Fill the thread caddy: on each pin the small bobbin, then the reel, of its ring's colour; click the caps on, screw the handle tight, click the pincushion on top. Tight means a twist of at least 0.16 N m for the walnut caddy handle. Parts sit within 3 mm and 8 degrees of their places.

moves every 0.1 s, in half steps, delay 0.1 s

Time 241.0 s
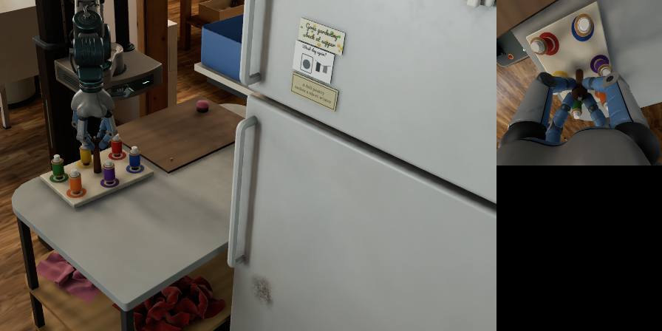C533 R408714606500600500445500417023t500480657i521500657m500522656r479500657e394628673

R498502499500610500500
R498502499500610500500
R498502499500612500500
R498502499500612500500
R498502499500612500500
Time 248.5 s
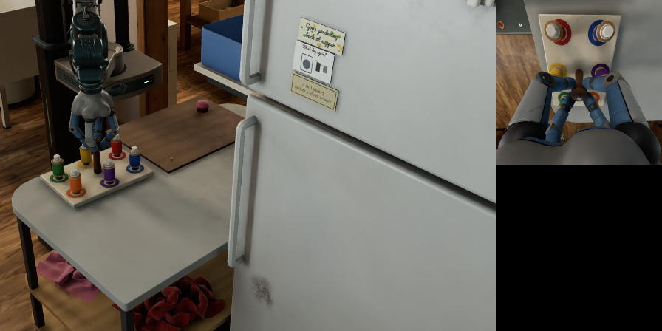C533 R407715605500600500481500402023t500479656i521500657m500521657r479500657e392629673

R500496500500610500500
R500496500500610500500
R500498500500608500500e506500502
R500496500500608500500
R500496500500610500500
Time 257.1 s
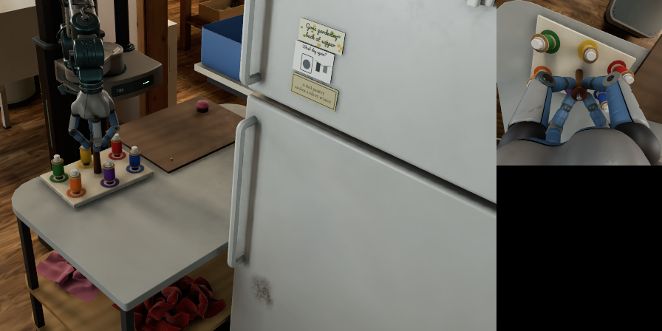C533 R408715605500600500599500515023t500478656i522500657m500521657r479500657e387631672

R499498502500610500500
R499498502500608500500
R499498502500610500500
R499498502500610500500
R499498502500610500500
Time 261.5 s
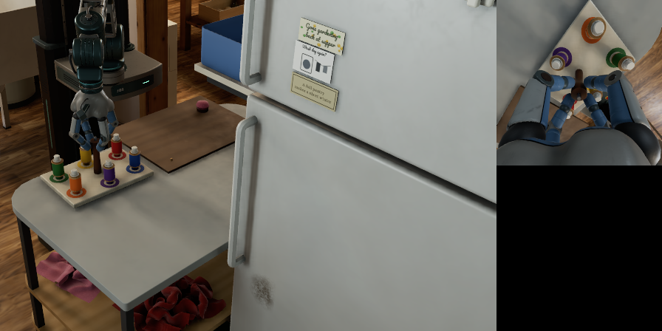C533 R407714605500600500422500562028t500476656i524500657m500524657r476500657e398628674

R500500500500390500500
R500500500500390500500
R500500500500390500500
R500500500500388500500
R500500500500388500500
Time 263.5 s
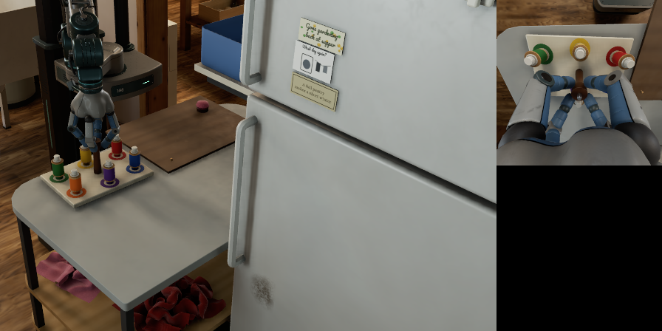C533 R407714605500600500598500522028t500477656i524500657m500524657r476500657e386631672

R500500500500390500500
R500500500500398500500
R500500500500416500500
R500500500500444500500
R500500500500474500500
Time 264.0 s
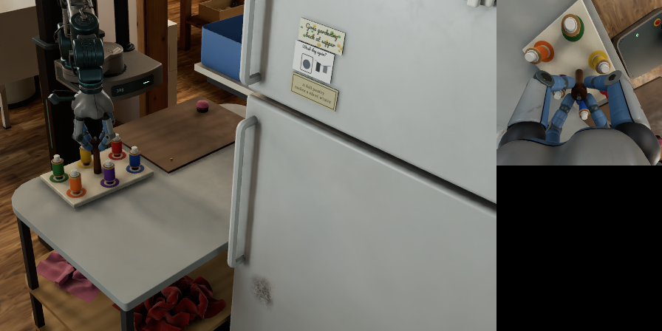C533 R407715605500600500546500589028t500477656i524500657m500524657r476500657e385632672

hold
hold
hold
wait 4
Rt500502502i497500501m500496501r503500501
hold
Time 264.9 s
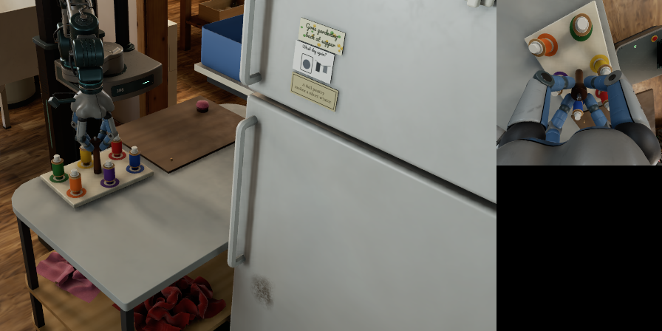C533 R407715606500600500540500592028t500477656i524500657m500524657r476500657e385632672

Rt500503500i496500500m500501500r504500500
R500502500t500502499i499500499m500498499r501500499
R500502500500514500500t500507497i491500496m500489495r509500496
R500502500500540500500t500511495i484500492m500481491r517500492e496502500
R500500500500568500500t500514493i479500489m500477488r522500489
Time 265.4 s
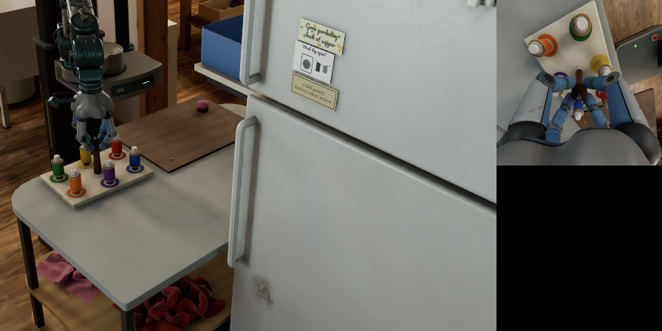C533 R407715605500600500547500588025t500479657i522500657m500522657r478500657e385632672

R500500500500592500500
R500500500500606500500
R500500500500612500500
R500500500500612500500
R500500500500610500500
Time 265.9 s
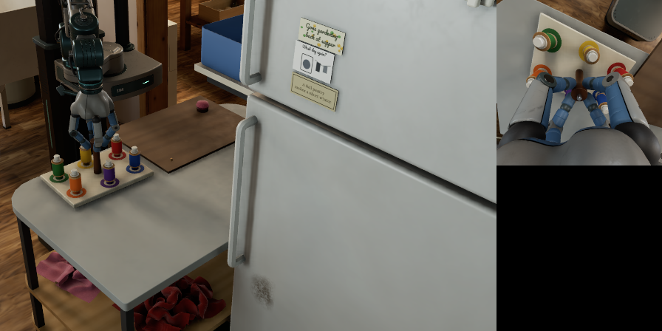C533 R407715606500600500598500520023t500479657i521500657m500521657r479500657e386631672

R500498500500610500500
R500498500500612500500
R500500500500612500500
R500498500500610500500e504500500
R500498500502610501500
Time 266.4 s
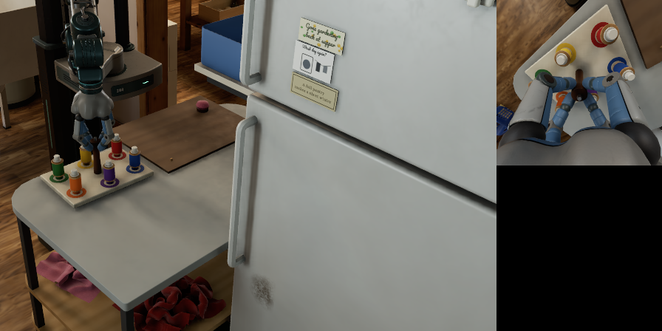C533 R407715606500600500569500427023t500479657i521500657m500521657r479500657e389629673

R500498500500610500500
R500498500500612500500
R500498500500612500500
R500498500500610500500
R500498500500610500500
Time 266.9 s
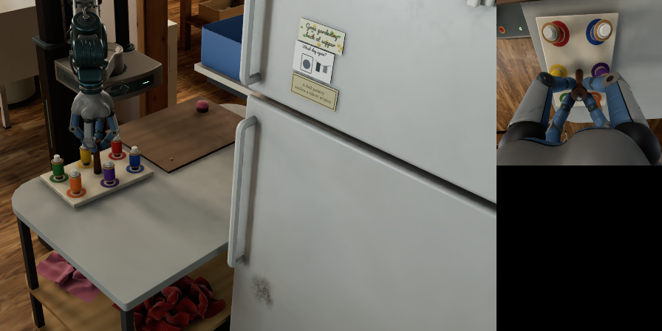C533 R408715606500600500475500403023t500479657i521500657m500521657r479500657e392629673

R500498500500612500500
R500498500500612500500
R500498500500610500500
R500498500500610500500e506498502
R500498500500610500500
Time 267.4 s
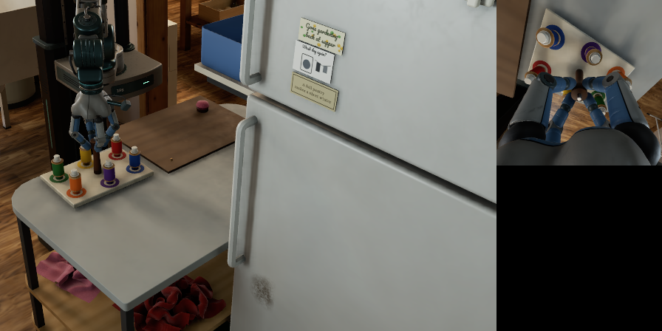C533 R408715605500600500405500470023t500479657i521500657m500521657r479500657e395629673

R499498502500612500500
R499498502500612500500
R500498500499610502500
R500498500499600502500
R499498502500584500500
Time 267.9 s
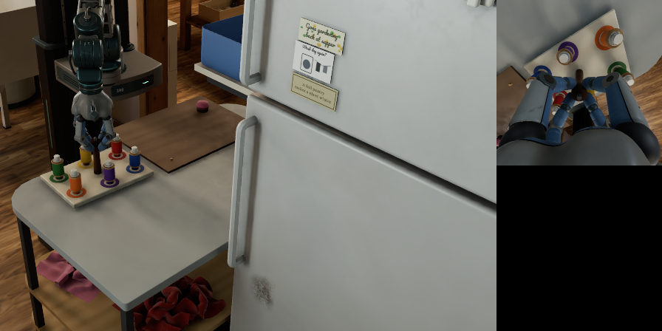C533 R408715605500600500423500564023t500479657i521500657m500521657r479500657e399629674

R499498502498558499500
hold
R500498500500506500500
hold
hold
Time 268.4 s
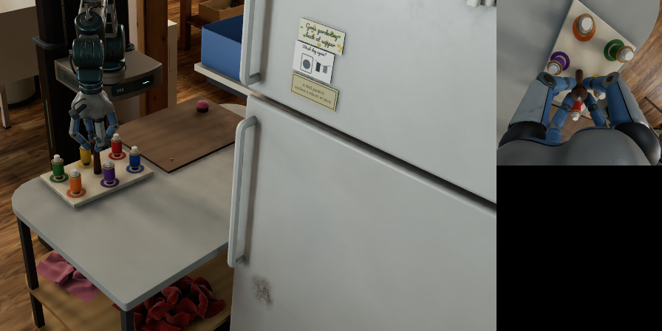C533 R407715605500600500450500586023t500479657i521500657m500521657r479500657e400629674

hold
hold
R499496502i480501490r521501489
hold
hold
Rt500507497i490501495m500489495r511501495
Rt500501500i500500499m500501500r499500500
R500498500t500498500i502500500m500502500r498500500
Rt500497500i503500500m500503500r497500500
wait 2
Rt500499500i501500500m500501500r499500500
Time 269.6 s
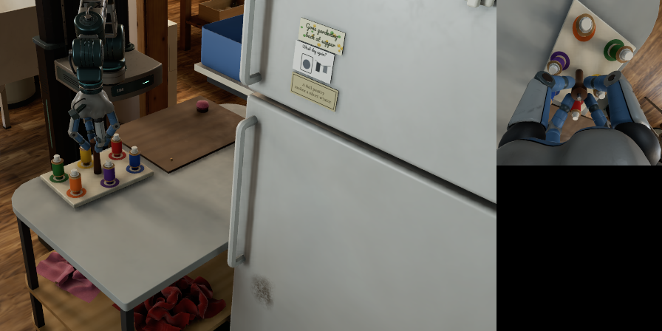C533 R407715605500600500449500586030t500476657i525500657m500525657r475500657e400629674

Rt500498500i501500500m500501500r499500500
R500500500500486500500m500501500r499500500
R500500500500462500500r499500500
R499500502500436500500i501500500
R499500502500412500500
R500500500500400500500
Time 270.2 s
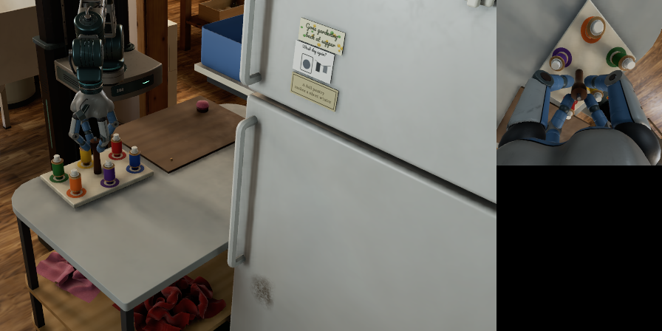C533 R407715606500600500423500564033t500474657i526500657m500526657r474500657e398628674

R500500500500396500500e482500497
R500500500500394500500
R498500499500394500500
R500498500500396500500
R500500500500396500500
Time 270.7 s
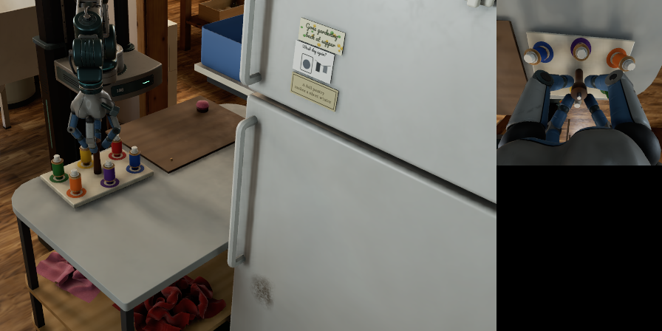C533 R407715606500600500403500475033t500474657i526500657m500526657r474500657e395628674

R500500500500394500500
R502500501500394500500
R500500500500396500500
R500500500500396500500
R500500500502396501500
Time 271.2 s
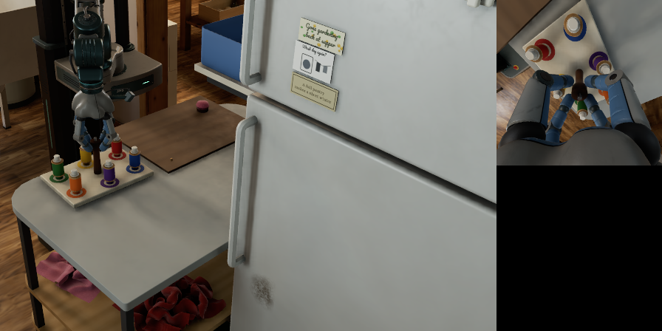C533 R407715606500600499465499406033t500474657i526500657m500526657r474500657e392629673

R500500500502394501500
R500500500500394500500e482504495
R500498500500396500500
R500498500500396500500
R502500501500394500500
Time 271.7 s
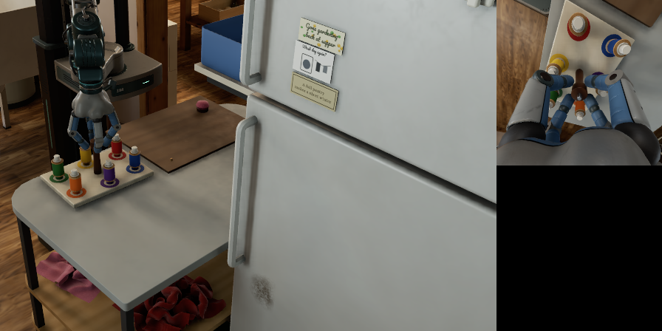C533 R407715606500600500557500418033t500474657i526500657m500526657r474500657e389630672

R500500500500394500500
R498500499500396500500
R500500500500396500500
R500500500500396500500
R500500500500396500500
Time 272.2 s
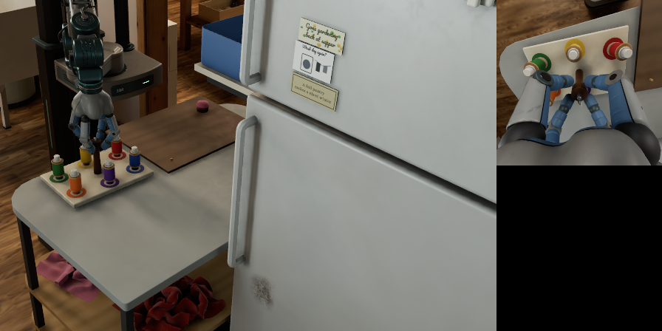C533 R407715606500600500600500499033t500474657i526500657m500526657r474500657e387631672

R500500500500394500500
R500500500500394500500
R500500500500396500500
R502500501500404500500e489508500
R500500500500420500500
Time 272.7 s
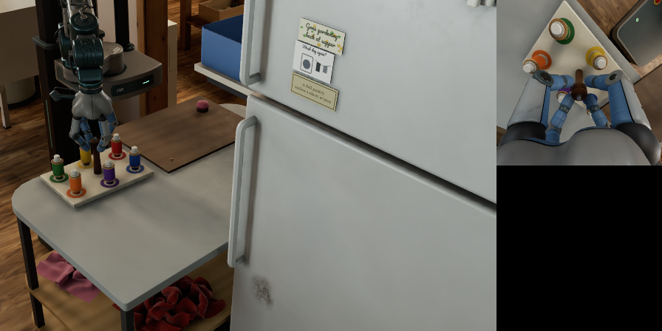C533 R407715606500600500558500581033t500474657i526500657m500526657r474500657e385632672

R498500499500446500500
R500500500500476500500
hold
hold
hold
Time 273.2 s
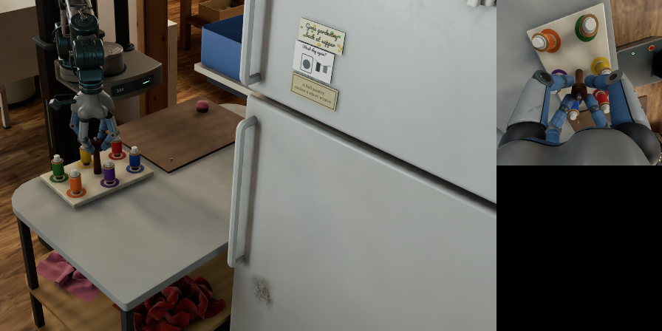C533 R407715606500600500529500596033t500474657i526500657m500526657r474500657e384633671

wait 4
R500502500
hold
hold
hold
Rt500505500i496500500m500495500r505500500
hold
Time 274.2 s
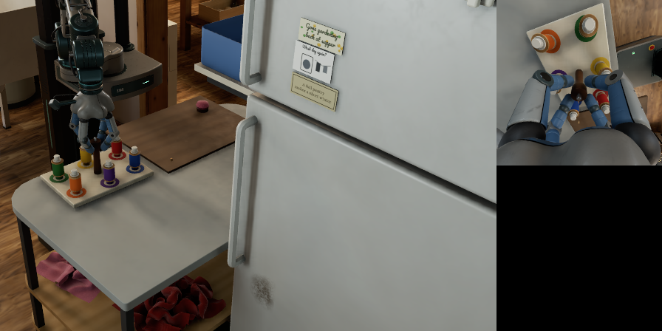C533 R407715606500600500530500595033t500474657i526500657m500526657r474500657e384633671

Rt500505500m500495500r505500500
Rt500501500i496500501m500499500r500500499
Rt500499500
Rt500506497i494500497m500491496r509500496
R502500501500514500500t500517492i479500488m500476487r525500488
R502500501500538500500t500522489i471500481m500467481r533500482
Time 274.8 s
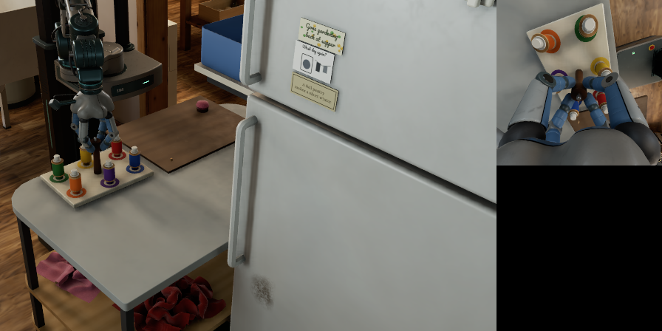C533 R407715606500600500531500595025t500478657i521500658m500522658r478500657e384633671

R500498500500566500500i471500482m500469481r531500482
R500498500500588500500t500521488i470500480m500467479r532500480
R500498500500602500500t500524486i466500477m500464476r535500477
R500498500500606500500t500526484i463500473m500461472r539500473
R500498500500608500500t500527483i462500471m500459470r540500471
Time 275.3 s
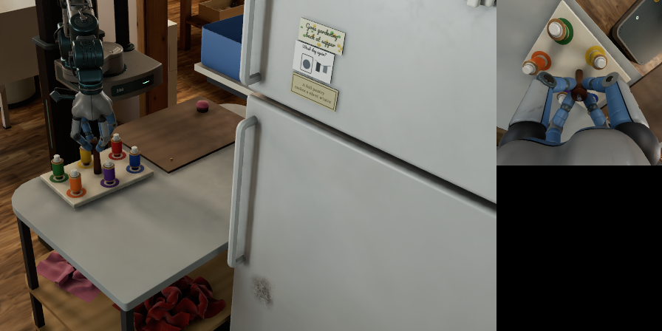C533 R407715606500600500586500552022t500480657i520500657m500521657r479500657e386631672

R500498500499608502500
R500498500499606502500e506498500
R500496500500606500500
R500496500501608498500
R500496500500608500500
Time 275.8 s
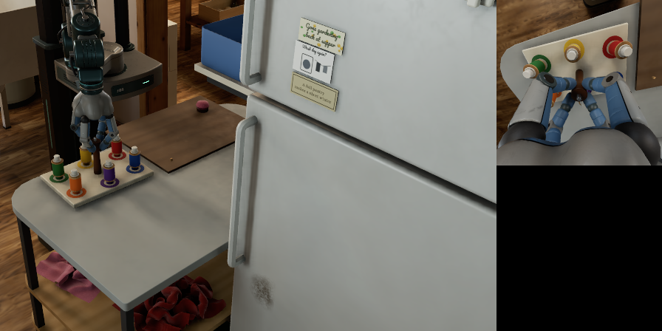C533 R407715606500600500591500458022t500480656i520500657m500521657r479500657e388630672

R500496500502606501500
R500496500502606501500
R500496500500608500500
R500496500500608500500
R500496500500606500500
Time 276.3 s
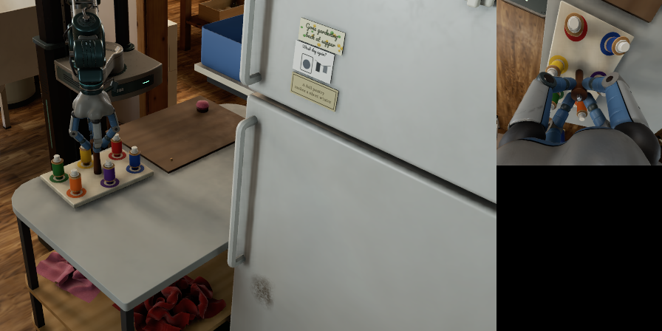C533 R407715606500600500516500401022t500480656i520500657m500521657r479500657e391629673

R500496500500606500500
R500496500500606500500
R500496500500606500500e504500501
R500496500498608499500
R497496501498608499500
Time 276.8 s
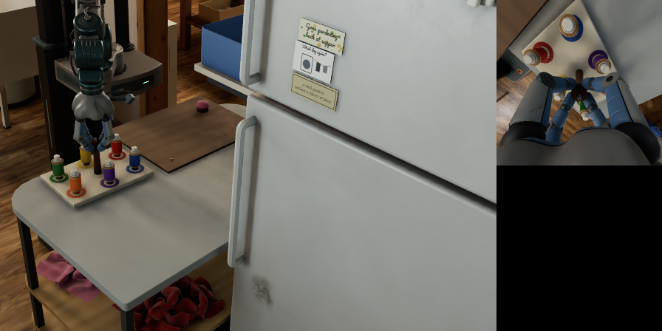C533 R408715605499600500427500431022t500480656i520500657m500521657r479500657e394629673

R499496502500606500500
R500496500501606498500
R500496500498608499500
R499496502498608499500
R499496502500598500500
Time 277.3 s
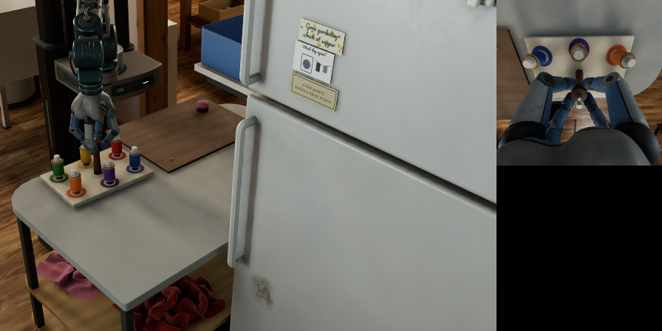C533 R408715605500600500402500522022t500480656i520500657m500521657r479500657e397628674

R500496500500580500500
R499496502500566500500
R499496502498556499500
R499496502500548500500
R499496502499544502500
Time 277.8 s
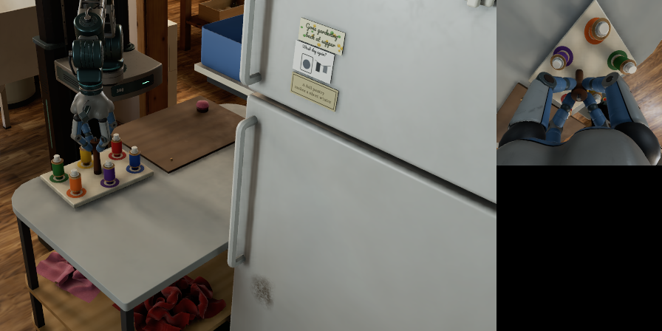C533 R407715605500600500435500576022t500480656i520500657m500521657r479500657e399629674

R500496500499538502500
R499496502500532500500
R499496502500524500500
R499496502500516500500
hold
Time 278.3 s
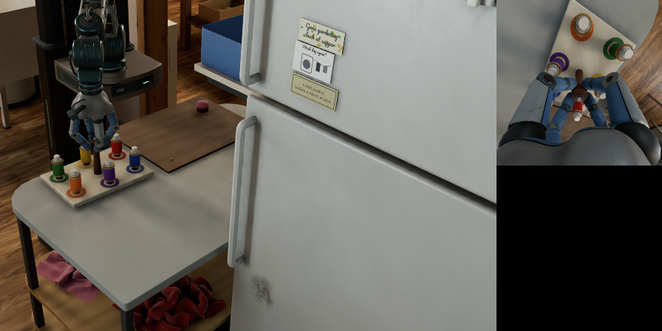C533 R407715605500600500455500589022t500480656i520500656m500521657r479500657e400629674

hold
Rt500520489i469500480m499467479r532500481
R501494503t500507497i489500495m500488495r512500495
Rt500499500i501500500m500501500r499500500
R501490503t500497500i503500500m500503500r497500500
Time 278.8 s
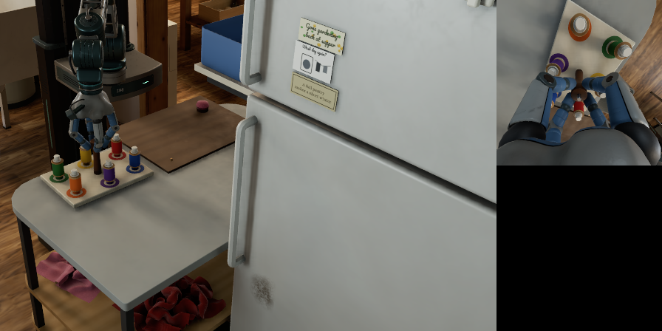C533 R407715605500600500457500590025t500479657i521500657m500522658r477500658e400629674

R503472508500498500500t500496499i505500499m500505499r496500499
R509454516500492500500t500483500i517500500m500517499r484500499
R521450534500482500500t500481500i519500500m500515500r485500500e500476539
R533456553500472500500t500487500i513500500r489500500e502472552
R539466566500464500500t500497500i504500500m500504500
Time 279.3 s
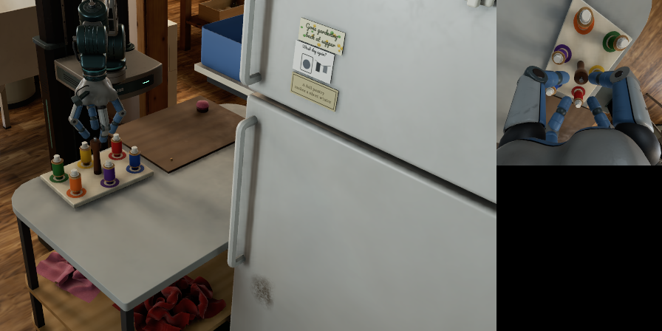C533 R411705612500600500447500585060t500459657i540500657m500538657r462500657e400624682

R542474569500460500500t500502501r499500500
R544480570502460501500
R544484570502462501500
R544488570502462501500
R544490570502460501500
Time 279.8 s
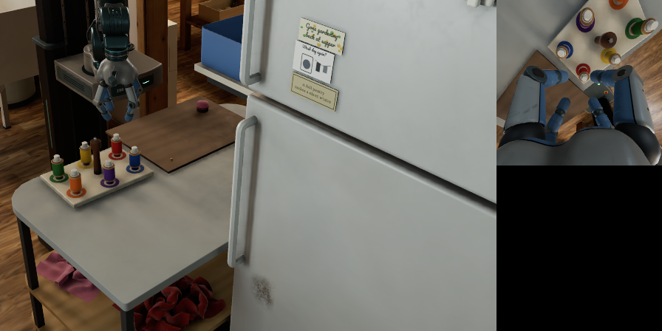C533 R423700631500600499420500561059t500461658i539500657m500539657r461500657e403619699

R544494570503460499500
R544498570503460499500
R542502569502462501500
R542504569500462500500
R544506570500462500500e488500538
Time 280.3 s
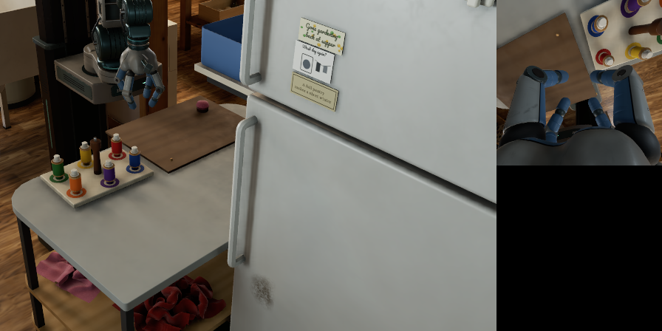C533 R434700649500600499404500529059t500461658i539500657m500539657r461500657e402617712

R544510570502460501500
R542514569503460499500
R542516569503462499500
R541516571500462500500
R544518570500460500500
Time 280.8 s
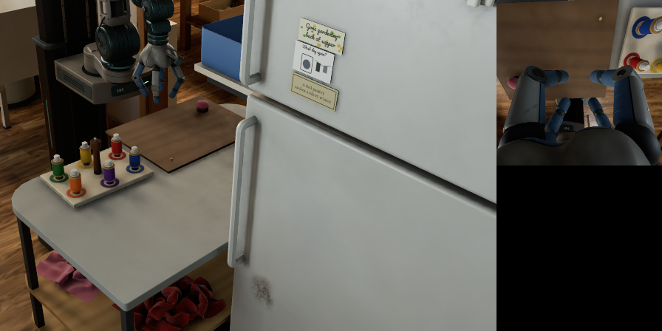C533 R445703668500600499400500493059t500461658i539500657m500539657r461500657e400618721

R544522570502460501500
R544524570503462499500
R544524570501462498500
R542522569500460500500
R542522569500460500500
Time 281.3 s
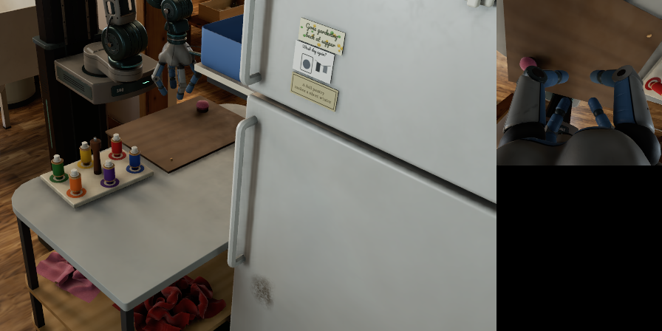C533 R457709686500600499409499458059t500461658i539500657m500539657r461500657e401618724

R544522570503462499500
R541522571503462499500
R542524569500462500500
R541524567500462500500e527498495
R540524564501464498500
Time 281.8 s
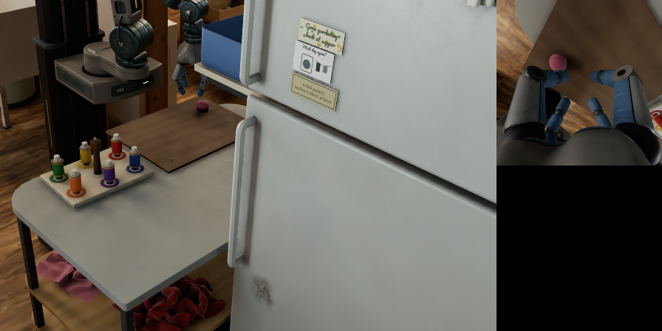C533 R468716705499600499430499429059t500461658i539500657m500539657r461500657e407618725

R533526553501470498500
R526530544500476500500
R516532525502486501500
R505530508503494499500
R500520500
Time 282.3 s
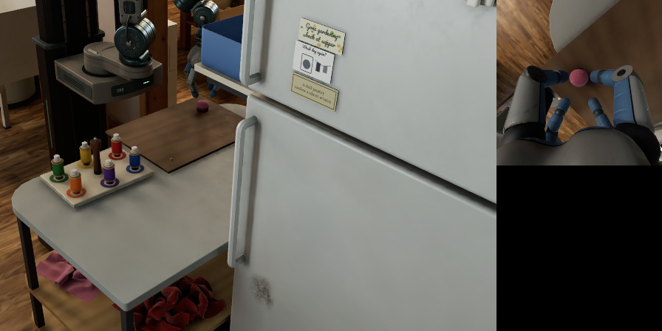C533 R474723714499600500444500417059t500461658i539500657m500539657r461500657e416618725

R500508500
hold
hold
R500518500
R501536503
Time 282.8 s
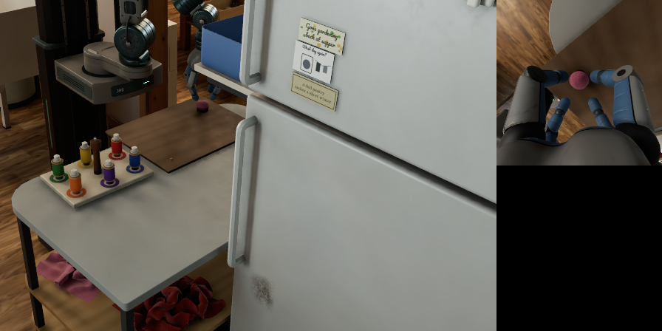C533 R474726714500600500444500417059t500461658i539500657m500539657r461500657e417618725

R501546503
R500544500
R498534499
R500524500
hold
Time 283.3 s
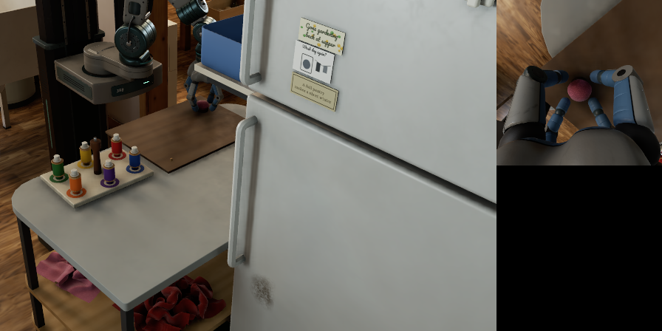C533 R474736715500600501444500417059t500461658i539500657m500539657r461500657e426618724

hold
R498500499
hold
R500500500
Rt500506499i496500500m500495500r504500500
hold
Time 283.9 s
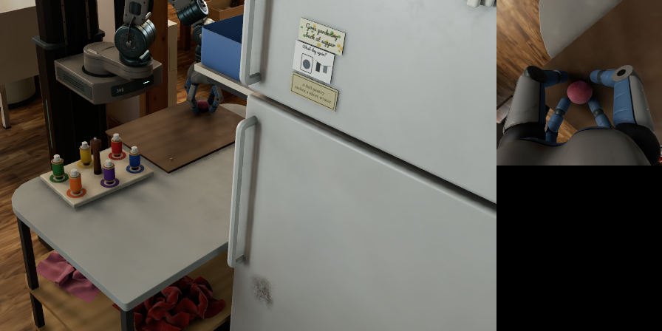C533 R474736715500600500444500417057t500462658i539500657m500538657r462500657e426618724

Rt500505500m500495500r504500500
Rt500504500i496500500m500495500r504500500
Rt500504500m500495500r504500500
Rt500504500i496500500m500495500r504500500
Rt500504500i496500500m500495500r504500500
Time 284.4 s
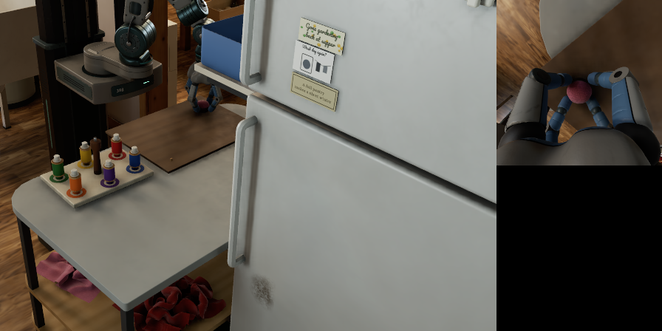C533 R474736715500600500444500417042t500470657i533500657m500531658r468500657e426618724

Rt500499500m500500499r504500500
Ri496500501m500501500r499500500
Rr499500500
R499490497t500503499i498500499m500496499r504500499
R495470492t500506498i494500497m500491497r510500497
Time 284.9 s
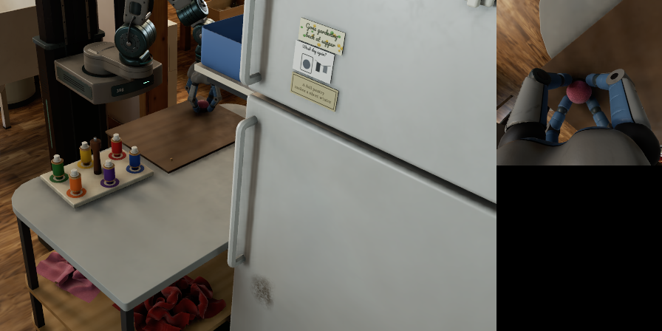C533 R474736714500600500444500417043t500470657i529500658m500531658r469500658e425618724

R484456475t500509497i490500495m500486495r514500495
R468450449i489500495
R456456425i490500496
R449464414
R446470411
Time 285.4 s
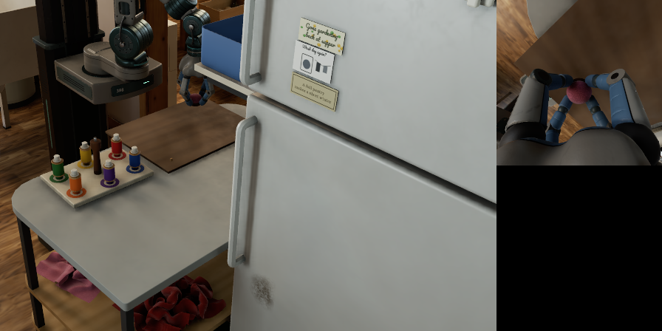C533 R465724700500600501444501417038t500472657i528500656m500529657r471500657e410618721

R444472410
R443474408
R445474408e469498473
R444474410
R444474410
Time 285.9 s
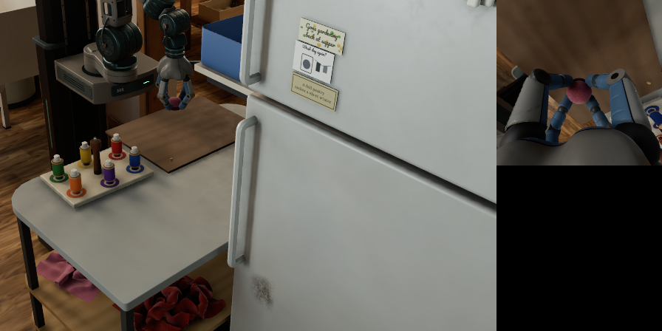C533 R451717676500600501444501417038t500472657i528500656m500529657r471500657e401617715

R446474411
R447474409
R445474408
R445474408
R444474410
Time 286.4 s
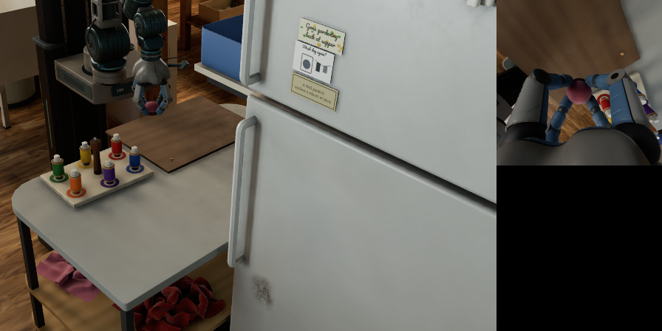C533 R436710652500600501444501417038t500472657i528500656m500529657r471500657e398618707

R444472410
R445472408497502501500
R445474408
R444474410500502500500i492500497
R444474410
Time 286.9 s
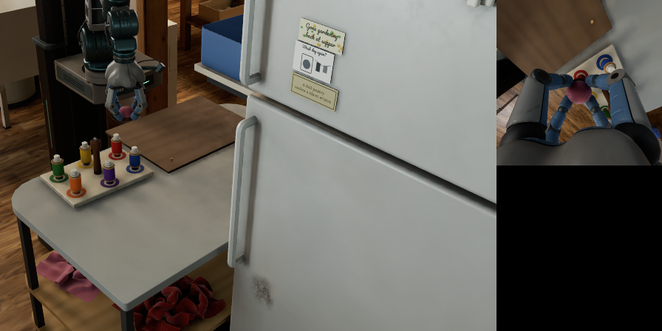C533 R421703628500600501443501418038t500472657i528500656m500529657r471500657e396620693

R446476411
R448478412
R453484422
R463496441
R479510464
